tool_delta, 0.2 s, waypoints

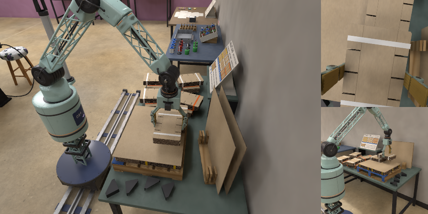R 29 804 819, -1 100 2, 99 1 -16, 150. Base. Camera 1055, -2 63 78, 100 3 0

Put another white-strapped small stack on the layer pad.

R432519511499499500490 B500499500
